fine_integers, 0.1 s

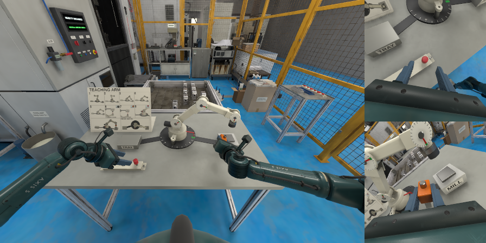R 562 -198 138, 94 -6 -33, -19 -90 -38, 28. L 475 257 104, 43 -42 -80, -71 -71 -1, 56. Base. Head 0 36. Camera 117 0 571, 81 0 -59, 0 -100 0
56172,-19842,13756,-23371,5708,-16802,2751,47543,25721,10382,25645,-10708,8578,5620,0,0,0,-15,6285

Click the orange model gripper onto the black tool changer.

56372,-21752,12738,-24467,4878,-17971,0,47850,25617,9687,25707,-10650,8459,5620,1,1,0,-9,6281
